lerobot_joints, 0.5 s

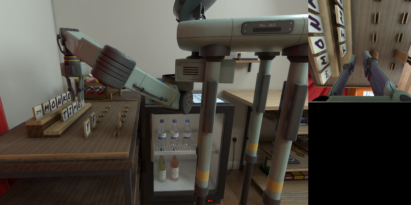R joints -71 114 69 102 62 103 33, 653 98 1025, 1 0 -100, -96 -29 -1, 20. Torso joints 594. Base. Camera 143 730 1200, 24 -94 -26, -97 -25 0
{"j1.pos": -70.5, "j2.pos": 113.6, "j3.pos": 68.7, "j4.pos": 102.3, "j5.pos": 61.9, "j6.pos": 103.5, "j7.pos": 33.3, "grip.pos": 17, "t1.pos": 594.0, "forward.pos": 0.0, "left.pos": 0.0, "turn_left.pos": 0.0}

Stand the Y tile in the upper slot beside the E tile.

{"j1.pos": -88.3, "j2.pos": 106.9, "j3.pos": 63.8, "j4.pos": 115.0, "j5.pos": 62.7, "j6.pos": 105.0, "j7.pos": 38.7, "grip.pos": 17, "t1.pos": 594.0, "forward.pos": -0.2, "left.pos": -0.1, "turn_left.pos": 0.0}
